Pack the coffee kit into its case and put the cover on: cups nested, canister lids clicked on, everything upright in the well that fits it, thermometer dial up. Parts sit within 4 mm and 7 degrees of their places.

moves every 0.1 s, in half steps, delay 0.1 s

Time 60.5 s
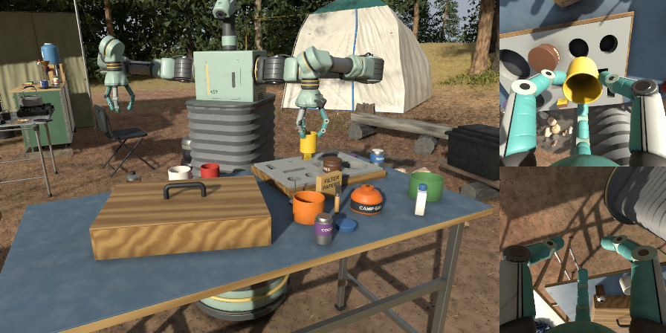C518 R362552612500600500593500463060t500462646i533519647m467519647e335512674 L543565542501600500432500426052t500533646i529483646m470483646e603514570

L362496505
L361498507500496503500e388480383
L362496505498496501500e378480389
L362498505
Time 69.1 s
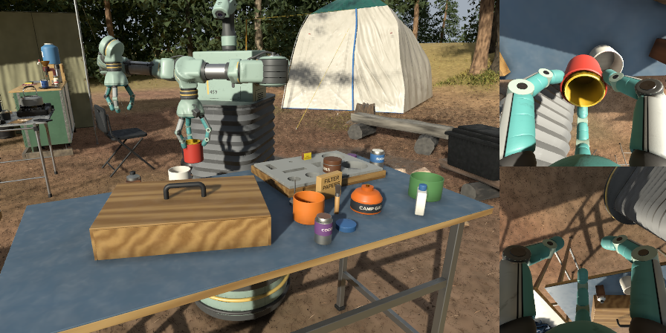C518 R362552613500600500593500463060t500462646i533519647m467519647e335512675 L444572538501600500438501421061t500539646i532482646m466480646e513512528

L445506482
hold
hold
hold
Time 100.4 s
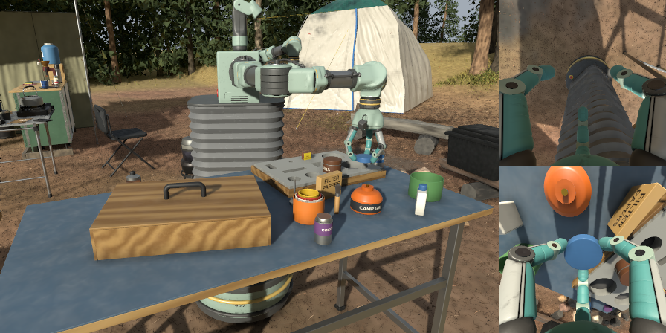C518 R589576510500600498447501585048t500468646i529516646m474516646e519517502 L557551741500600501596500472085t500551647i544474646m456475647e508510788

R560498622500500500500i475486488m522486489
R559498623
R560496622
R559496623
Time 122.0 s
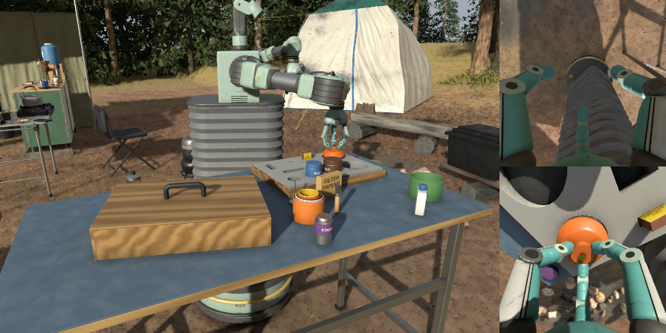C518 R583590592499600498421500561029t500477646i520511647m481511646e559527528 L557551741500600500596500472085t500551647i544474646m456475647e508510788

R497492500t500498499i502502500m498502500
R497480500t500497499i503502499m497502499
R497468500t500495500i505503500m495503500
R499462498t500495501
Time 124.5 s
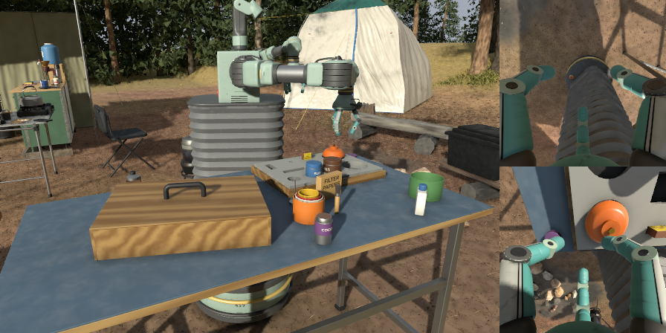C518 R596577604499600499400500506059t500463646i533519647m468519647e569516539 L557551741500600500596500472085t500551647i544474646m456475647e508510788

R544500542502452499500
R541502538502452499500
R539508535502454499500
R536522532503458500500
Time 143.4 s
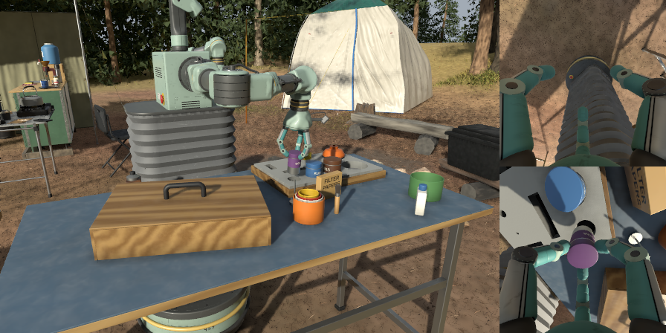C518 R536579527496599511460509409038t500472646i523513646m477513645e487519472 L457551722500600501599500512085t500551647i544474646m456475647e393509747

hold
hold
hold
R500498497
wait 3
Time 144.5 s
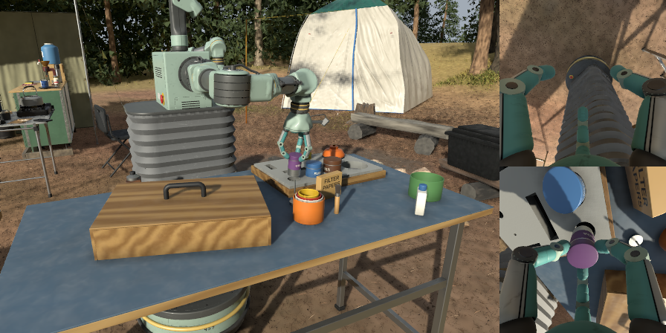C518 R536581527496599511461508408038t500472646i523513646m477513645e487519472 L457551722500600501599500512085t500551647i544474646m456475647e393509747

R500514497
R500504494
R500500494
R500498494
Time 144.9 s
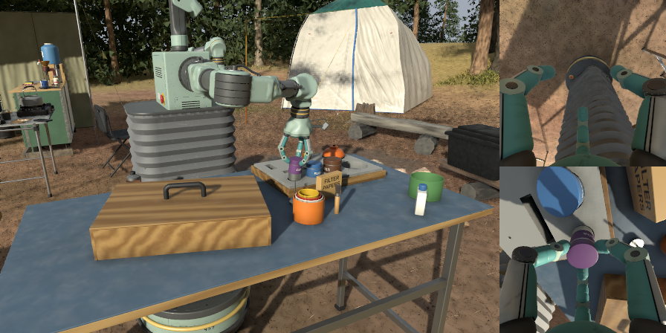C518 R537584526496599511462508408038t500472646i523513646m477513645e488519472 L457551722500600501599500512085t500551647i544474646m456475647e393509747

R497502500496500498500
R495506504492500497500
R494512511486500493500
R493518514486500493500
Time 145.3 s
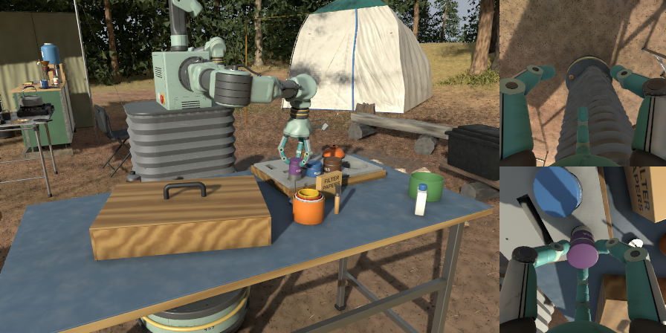C518 R536585527498600507462506408038t500472646i523513646m477513645e489519473 L457551722500600501599500512085t500551647i544474646m456475647e393509747

R494520511488500495500
R494522508492500497500
R495520504495500497500
R497518503
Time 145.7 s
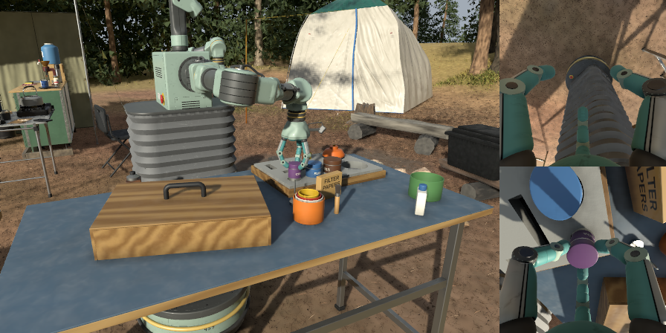C518 R536589528500600501462501408038t500472646i523513646m477513645e492519474 L457551723500600501599500512085t500551647i544474646m456475647e393509747

hold
R499504498
hold
hold
Rt500515494i483490493m516490493
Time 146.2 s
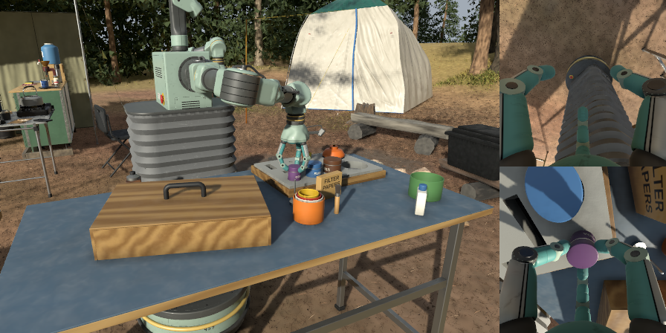C518 R536591528501600501462501407038t500472646i523513646m477513645e492519474 L457551723500600501599500512085t500551647i544474646m456475647e393509747

R500496500t500505498i494496498m506497498
R500492500t500499500i501500500m499500500
R500490500t500498500i502501500m498501500
R497480500t500497500i502501500m498501500
R497470500t500496500i503502500m497502500
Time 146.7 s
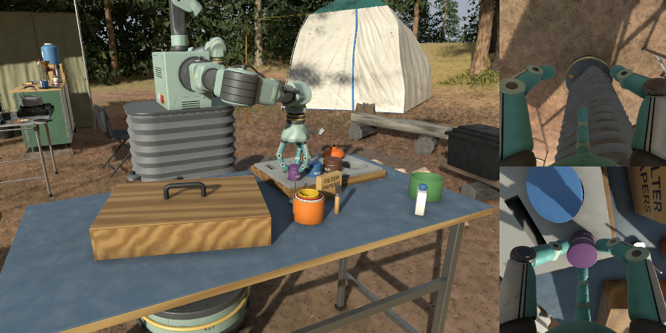C518 R536590528501600501462501408044t500469646i526515646m475514646e492519474 L457551722500600501599500512085t500551647i544474646m456475647e393509747

R497464500t500495500i505503500m495503500
R497464500
R497476500t500498501
hold
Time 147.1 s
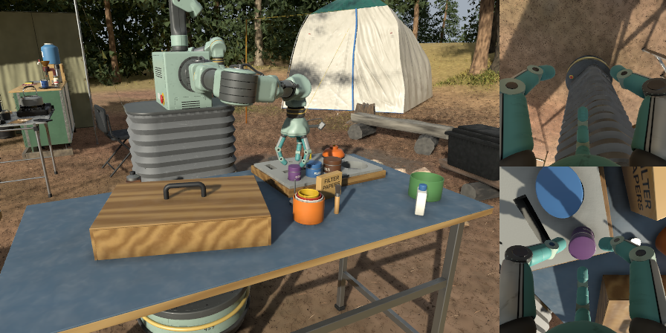C518 R536585528501600501462501407054t500465646i530517646m470517646e491518474 L457551723500600501599500512085t500551647i544474646m456475647e393509747

hold
hold
R502478493500508500500t500504500i496498500m503499501
R507460481500518500500t500512500i490494500m510495501
R522450455500528500500e482504494
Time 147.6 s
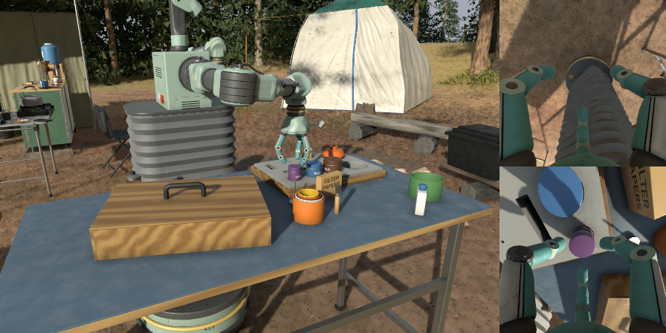C518 R536584528501600500461501408054t500465647i530517646m470517646e491518474 L457551723500600501599500512085t500551647i544474646m456475647e393509747

R535458427500534500500t500506498i493496498m507496498e476508494
R547474404500536503500t500503500i498499500m503498500e478510493
R550488393500536503500t500505498i494497498m506496497
R554496388498534501500t500511496i488493495m513492494
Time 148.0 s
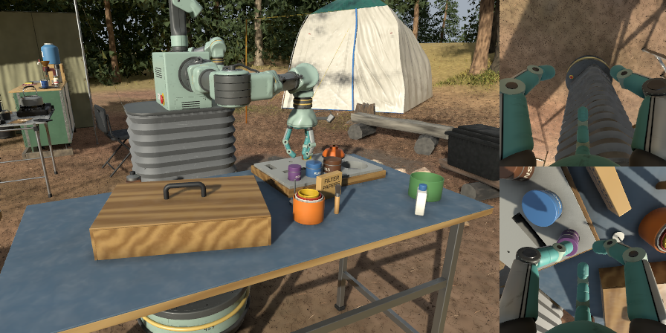C518 R542576516500600501443501418033t500476646i521512646m479512646e487520472 L457551723500600501599500512085t500551647i544474646m456475647e393509747

R555498389499534498500t500501500i498499500m502499500
R555498389499534498500t500496502i503502502m496502502 L497498500
R553498391499536498500
R552502392497534500500
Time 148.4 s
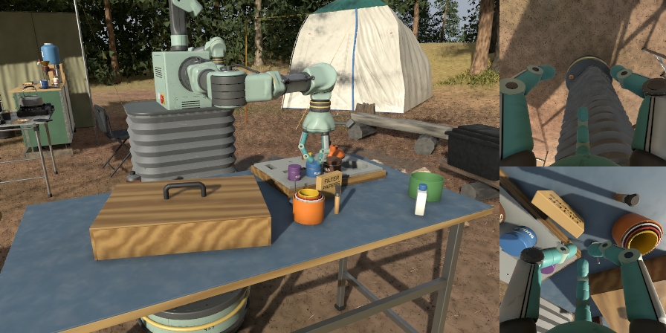C518 R552577497499600501428500431026t500478646i518510646m483510645e486519472 L457551722500600501599500512085t500551647i544474646m456475647e393509747

R550510399497532500500
R538522422497524500500
R524530448499516498500
R510524475499508498500
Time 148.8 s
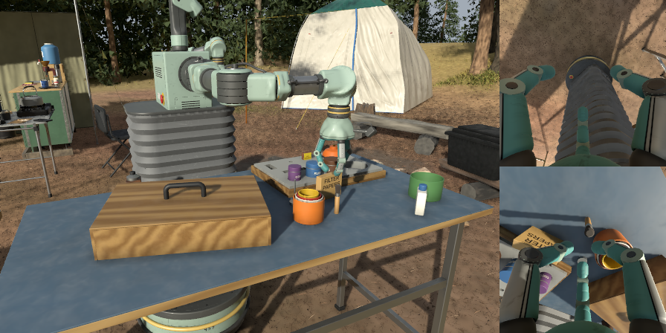C518 R560579481499600501417500445030t500477647i520511646m480511646e491518473 L457551722500600501599500512085t500551647i544474646m456475647e393509747

hold
R499500498
hold
hold
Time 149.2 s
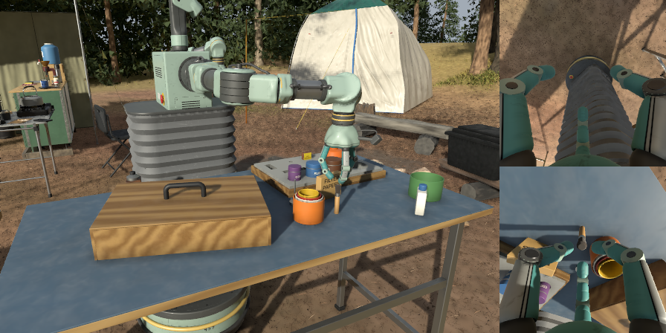C518 R561582479500600500415500447030t500477647i520512646m480511646e491518474 L457551722500600501599500512085t500551647i544474646m456475647e393509747

hold
hold
hold
R497498503
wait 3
R497514500
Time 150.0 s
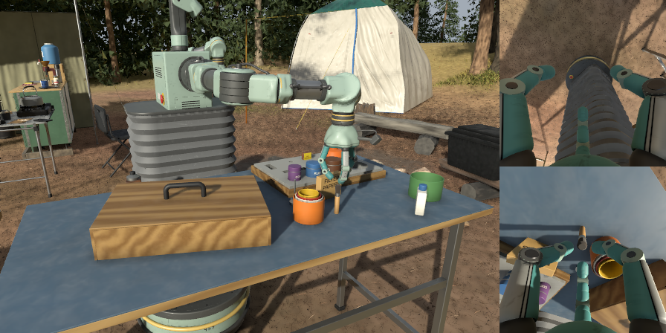C518 R561582479500600500415500447030t500477647i520512646m480511646e491518474 L457551722500600501599500512085t500551647i544474646m456475647e393509747

R498532501
R498550501
R498554501
R498552501
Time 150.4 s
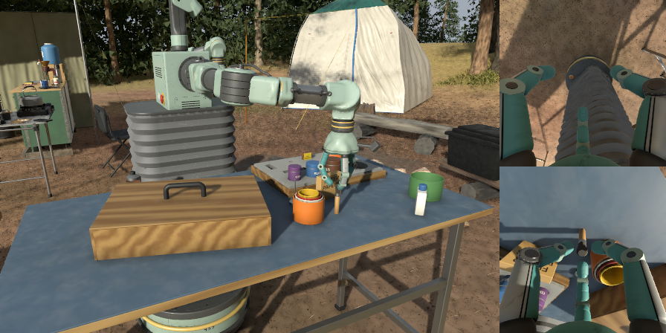C518 R561589479500600500415500447030t500477647i520512646m480511646e492519474 L457551722500600501599500512085t500551647i544474646m456475647e393509747

R497546503
R497530503
hold
hold
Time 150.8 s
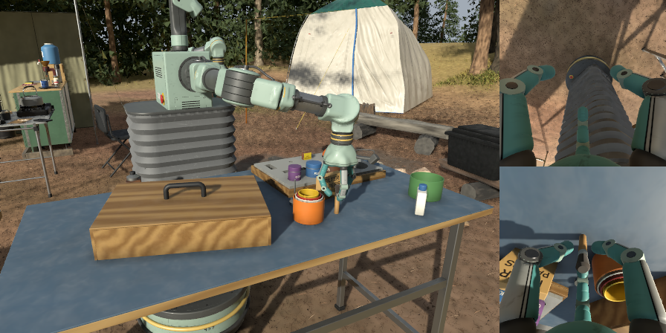C518 R561596479500600500415500447030t500477647i520512646m480511646e493519474 L457551722500600501599500512085t500551647i544474646m456475647e393509747

hold
Rt500504500i497498500m503499500
Rt500505500i496498500m504498500
Rt500505500i496498500
Rt500505500i496498500m504498500
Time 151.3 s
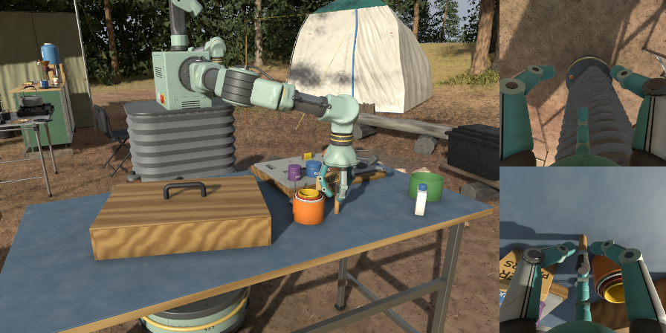C518 R561596479500600500415500447023t500481647i517510646m483510646e493519474 L457551722500600501599500512085t500551647i544474646m456475647e393509747

Rt500505500i496498500m504498500
Rt500505500i496497500m504498500
Rt500505500i496497500m504498500
Rt500505500i496497500m504498500
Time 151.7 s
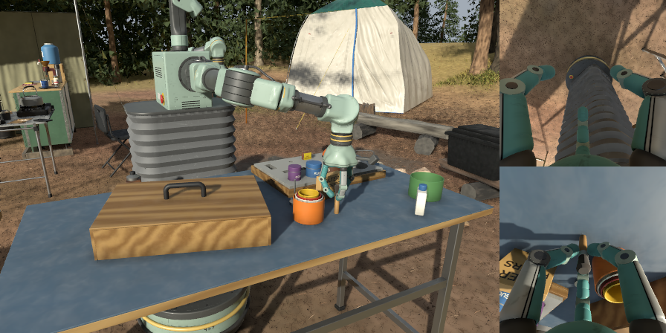C518 R561596479500600500415500447013t500487647i513507647m487508646e493519474 L457551722500600501599500512085t500551647i544474646m456475647e393509747

Rt500501500i499500500m502499500
Rt500504498i494497497m505497497
Rt500508495i489494493m510494494
Rt500511494i486492491m513492492
R497492500
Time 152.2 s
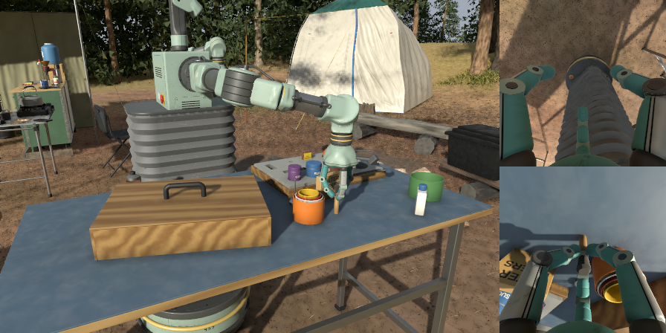C518 R561596479500600500415500447010t500488646i511507646m488507646e493519474 L457551722500600501599500512085t500551647i544474646m456475647e393509747

R497480500
R497466500
R500458500
R498458501
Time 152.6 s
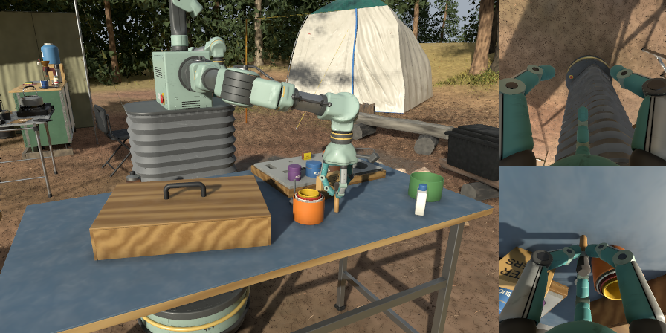C518 R561593479500600500415500447009t500489646i511506646m488507646e492519474 L457551722500600501599500512085t500551647i544474646m456475647e393509747

R498470501
hold
hold
hold
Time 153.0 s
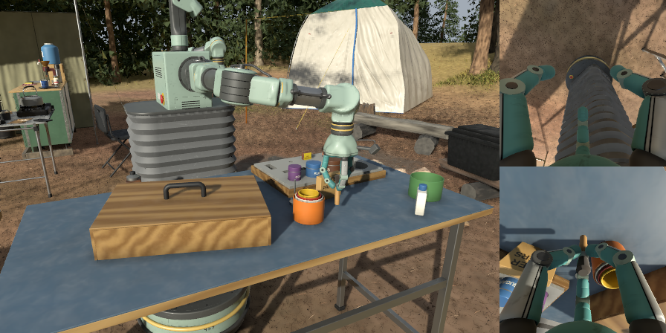C518 R561588479500600500415500447009t500489646i511506646m488507646e492518474 L457551722500600501599500512085t500551647i544474646m456475647e393509747

R498464501e500504500
R497430503e494502500
R496394514e494498500
R491382532501498502500e500494500
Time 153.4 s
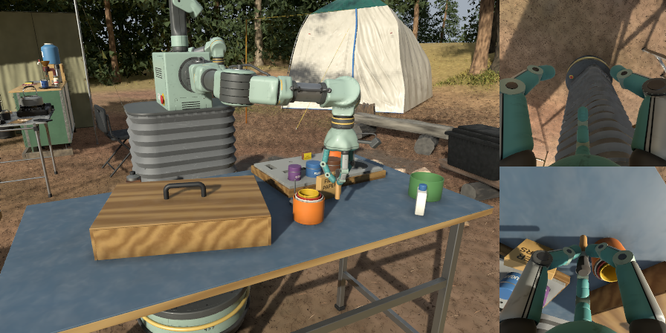C518 R561580480500600500415500447009t500489646i511506646m488507646e491519473 L457551722500600501599500512085t500551647i544474646m456475647e393510747

R482404568505494503500
R474436602511488504500
R469470627512486505500
R467486637514484504500i488493493m513494492
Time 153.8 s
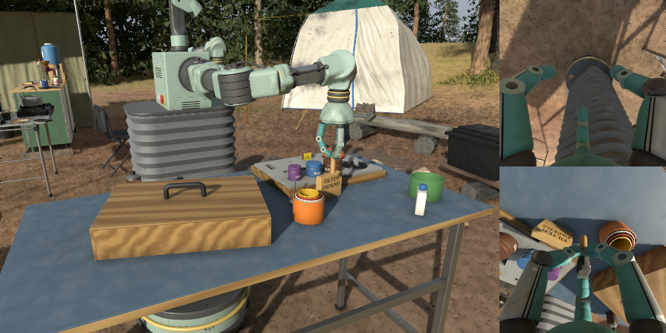C518 R558567494499600505418502442009t500489646i511506646m488507646e491518474 L457551722500600501599500512085t500551647i544474646m456475647e393510747

R467496639512484505500
R467498639514484504500
R467498639514486504500
R466498638514486504500
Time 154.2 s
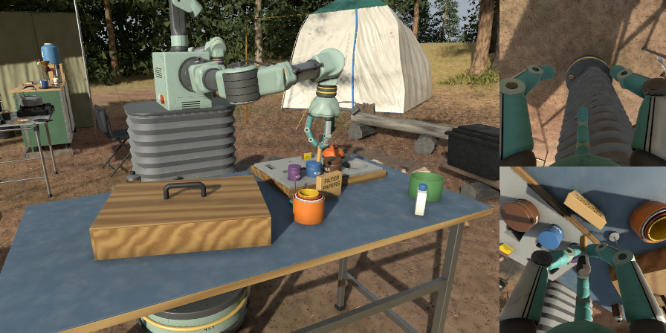C518 R552567518495599511424504435009t500489646i511506646m489507645e495517475 L457551722500600501599500512085t500551647i544474646m456475647e393510747

R467498639514486504500
R466498638514486504500
R467498639515486505500e560484536 Le502500499
R466498638515486505500
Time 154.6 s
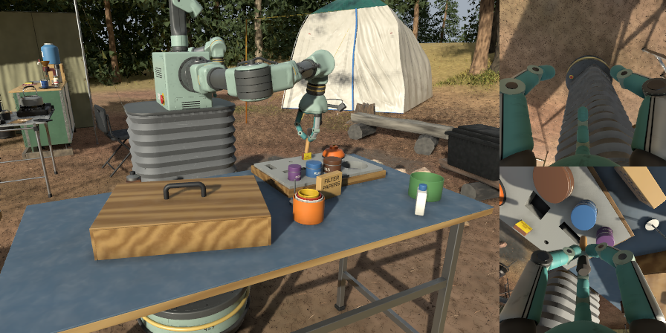C518 R547567542492598518430507429009t500489646i511506646m489507645e504516480 L457551722500600501599500512085t500551647i544474646m456475647e393510747

R469498638514484504500
R467504634514484504500
R470530621513486502500
R474560599511490504500
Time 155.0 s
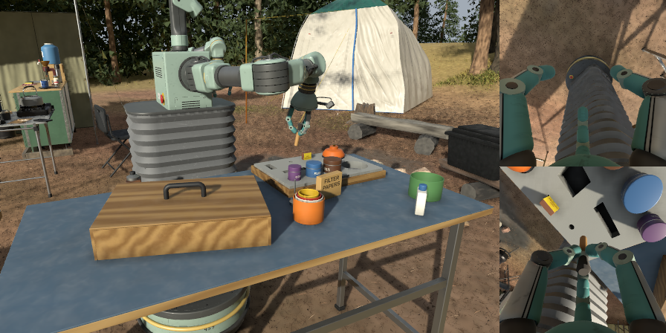C518 R542568565488596524436511424009t500489646i511506646m489507645e516513489 L457551723500600501599500512085t500551647i544474646m456475647e393510747

R483580563
R492580531
R497556508
hold
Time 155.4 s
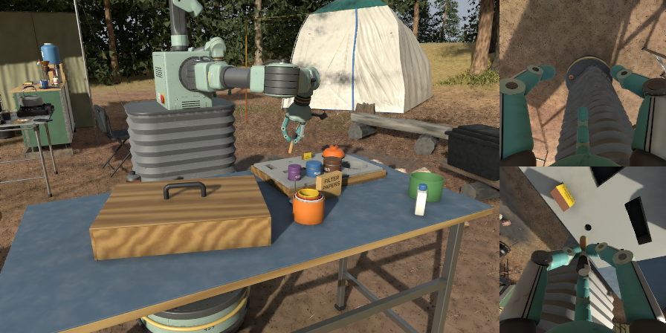C518 R539581573486595526438512423009t500489646i511506646m489507645e521517493 L457551723500600501599500512085t500551647i544474646m456475647e393510747

R499506498502500499500
hold
R499498498
R499500498502500499500
R500512497500500494500
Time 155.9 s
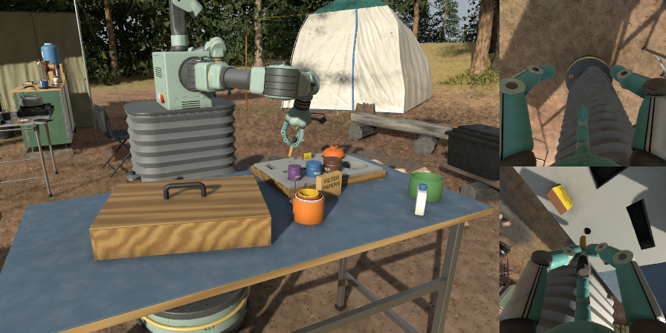C518 R539582573486595527438513423009t500489646i511506646m489507645e521518493 L457551723500600501599500512085t500551647i544474646m456475647e393510747

R500524497501500492500
R497530497499500493500
R497526497i487494493m512493494
R499516496
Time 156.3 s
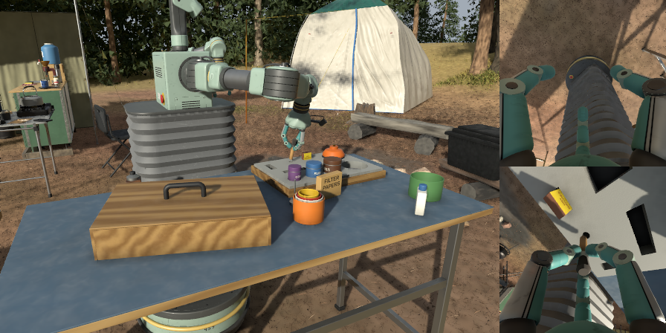C518 R540586573489596527438515423009t500489646i511506646m489507645e520519493 L457551723500600501599500512085t500551647i544474646m456475647e393510747

R500506494
R502500493
R500498494497500500500
R497500503488500495500
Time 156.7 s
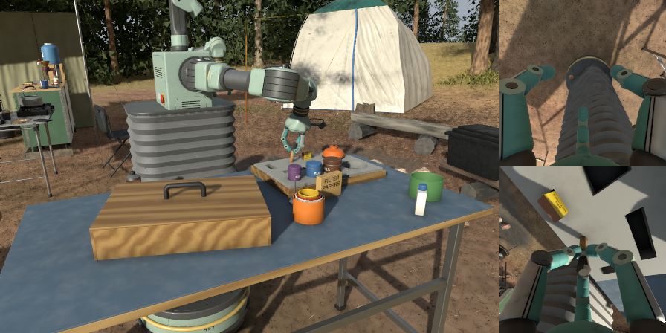C518 R540588572490596527438515423009t500489646i511507646m488507646e520520492 L457551723500600501599500512085t500551647i544474646m456475647e393510747

R494502511478500490500e537488537
R492502512479500491500
hold
R498498501
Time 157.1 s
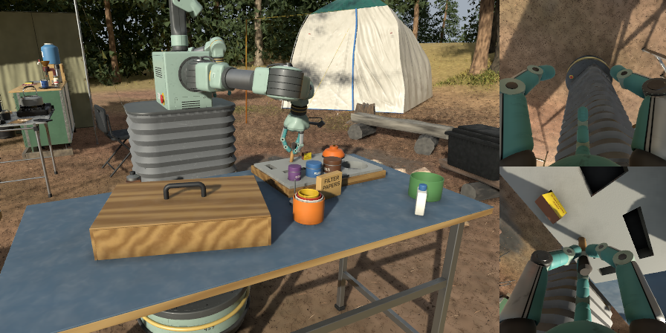C518 R540588574493598517439510422009t500489646i511507646m488507646e524518497 L457551723500600501599500512085t500551647i544474646m456475647e393510747

R499498498499500498500
hold
hold
R494506508485500495500
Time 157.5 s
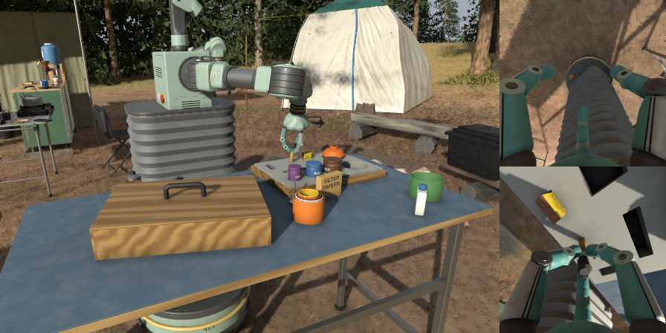C518 R540588574494599516439509421009t500489646i511507646m488507646e525518497 L457551722500600501599500512085t500551647i544474646m456475647e393510747

R489514518474500491500
R490520522471500488500i487493492
R493520517478500490500m513494492
R497520508
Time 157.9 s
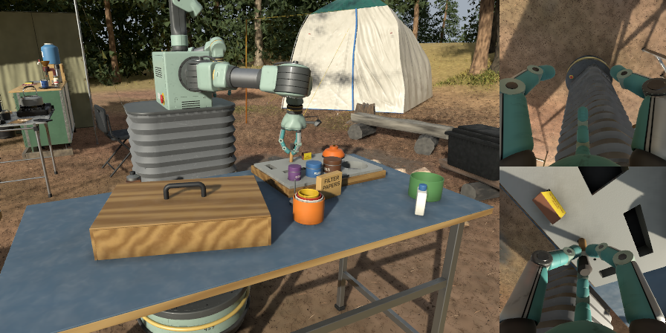C518 R539591576499600503439502421009t500489646i511507646m488507646e532518506 L457551723500600501599500512085t500551647i544474646m456475647e393510747

R496518501495500497500
R496512498
R497506497
hold
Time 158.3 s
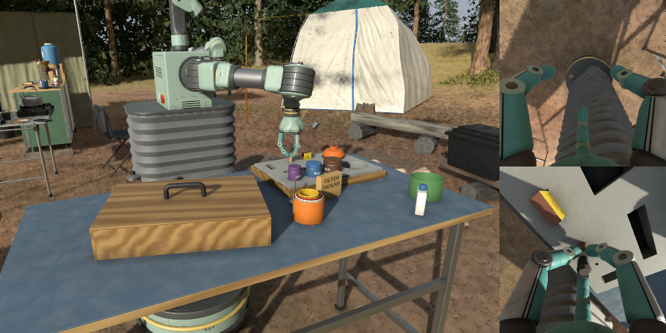C518 R538594577501600500439500421009t500489646i511507646m489507645e533519508 L457551723500600501599500512085t500551647i544474646m456475647e393510747

hold
R499498498t500505498i493496497m506497497
Rt500499500i499500500m500500501
R499496498t500498500i501501500m499501500
R499490498t500497500i502501500m498501500
R499466498t500497499i503502499m497502499
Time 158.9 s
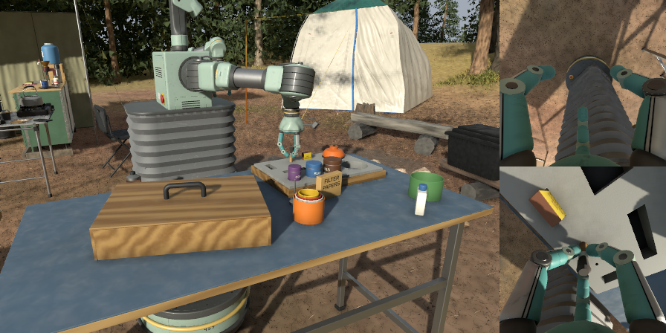C518 R538594577501600500439500421012t500487646i512507646m487508646e533519508 L457551723500600500599500512085t500551647i544474646m456475647e393510747

R499442498t500493500i505503500m495503500
R499426498
R497428500m497501501
R499450498
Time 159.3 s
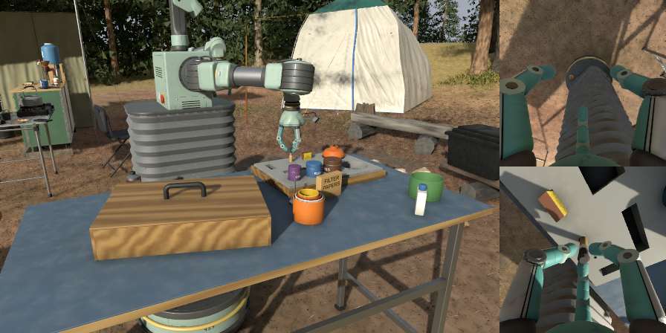C518 R538585576501600500439500421024t500480646i517510646m483510646e532514507 L457551723500600501599500512085t500551647i544474646m456475647e393510747

R499474498
hold
Rt500499500
hold
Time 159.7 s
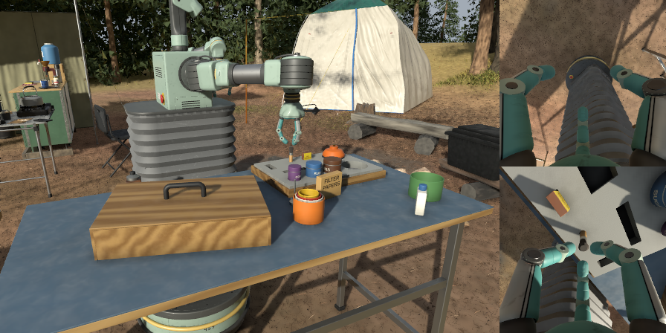C518 R538580577501600500439500421025t500480646i518511646m482510646e532513507 L457551723500600501599500512085t500551647i544474646m456475647e393510747

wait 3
R499498496
hold
hold
R499498498
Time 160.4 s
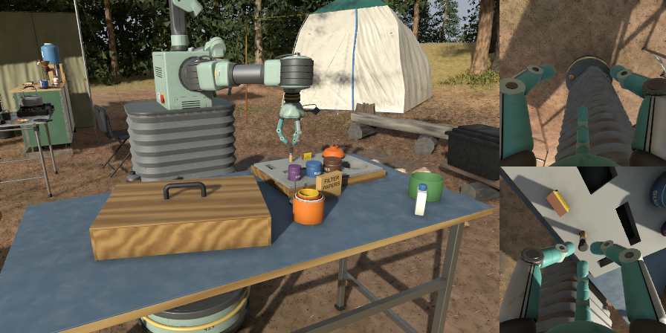C518 R538580576501600500439500421026t500479646i518511646m482510646e532513507 L457551723500600501599500512085t500551647i544474646m456475647e393510747

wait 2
R504478486500506500500t500494500i506503500m494503500
R512460468500510500500
R529456438500514500500m495503500
R541468412501514502500
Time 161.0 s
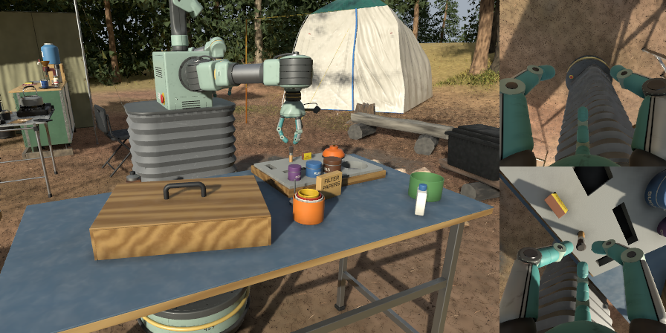C518 R540577574501600500436500423036t500474646i522513646m478513646e529511503 L457551723500600500599500512085t500551647i544474646m456475647e393510747

R551484390501514502500
R554492382500514500500
R556498381500516500500
R556498381499516498500
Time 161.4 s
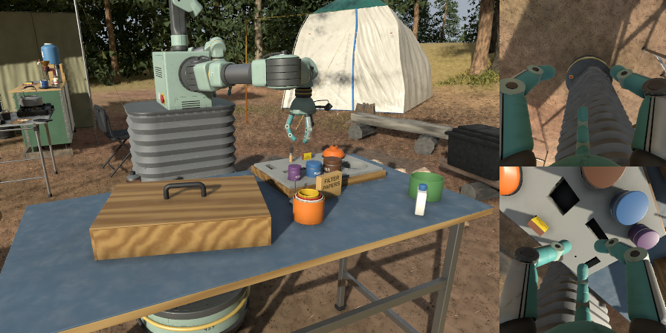C518 R547574558500600500431500428039t500473646i524514646m476513646e520511493 L457551723500600501599500512085t500551647i544474646m456475647e393510747

R556498381500516500500
R554498382500516500500
R555498384500516500500
R555502384497514500500
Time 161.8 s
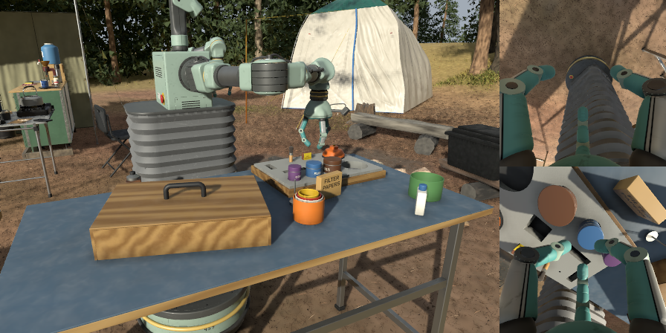C518 R557574538500600501424500435039t500473646i524514646m476514646e511514485 L457551723500600501599500512085t500551647i544474646m456475647e393510747

R552516389497514500500
R546534400499514498500
R531550429
R517556459
